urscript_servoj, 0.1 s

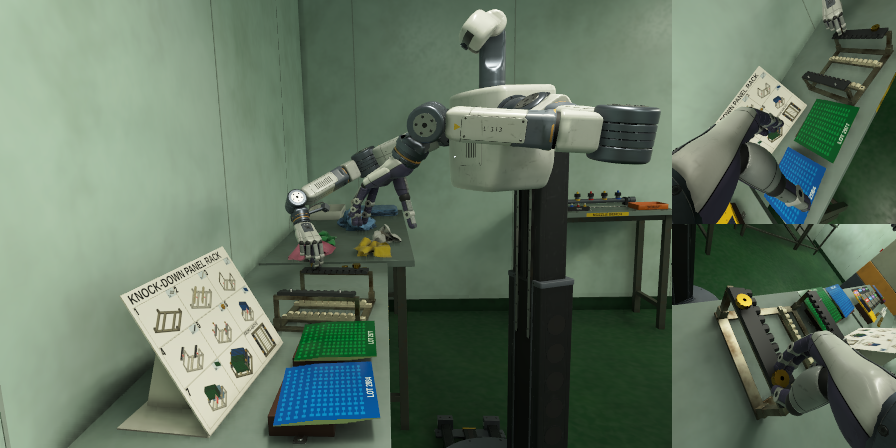R joints 61 53 -83 71 118 -68 -96, 514 -307 950, -1 -1 -100, -18 98 -1, 17, tips 14 30 123, 25 62 125, 7 63 125, -10 40 63, -21 40 56. L joints 55 77 -51 116 96 -61 -17, 476 294 1174, 0 -1 -100, -64 77 0, 96, tips 15 12 123, 21 -106 124, 4 -106 125, -13 -107 122, -28 -104 102. Torso joints 872. Base. Camera 816 1234 1336, -24 -96 -16, -97 25 -5
servoj([1.0591, 0.9265, -1.4529, 1.2449, 2.0558, -1.1855, -1.6690]) # right
rq_move(209) # right
set_thumb([0.014, 0.030, 0.123]) # right
set_index([0.025, 0.062, 0.125]) # right
set_middle([0.007, 0.063, 0.125]) # right
set_ring([-0.010, 0.040, 0.063]) # right
set_little([-0.021, 0.040, 0.056]) # right
servoj([0.9578, 1.3511, -0.8947, 2.0183, 1.6693, -1.0646, -0.2928]) # left
rq_move(0) # left
set_thumb([0.015, 0.012, 0.123]) # left
set_index([0.021, -0.106, 0.124]) # left
set_middle([0.004, -0.106, 0.125]) # left
set_ring([-0.013, -0.107, 0.122]) # left
set_little([-0.028, -0.104, 0.102]) # left
set_torso([0.872])
set_base([0.000, 0.000, 0.0000])

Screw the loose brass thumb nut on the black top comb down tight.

servoj([1.0019, 1.0741, -1.4572, 1.4723, 1.9743, -0.7955, -1.1737]) # right
rq_move(248) # right
set_thumb([0.019, 0.058, 0.112]) # right
set_index([0.022, 0.046, 0.119]) # right
set_middle([0.005, 0.048, 0.118]) # right
set_ring([-0.010, 0.040, 0.060]) # right
set_little([-0.021, 0.040, 0.055]) # right
servoj([0.9597, 1.3482, -0.8945, 2.0167, 1.6675, -1.0679, -0.2914]) # left
set_base([0.000, 0.000, -0.0001])
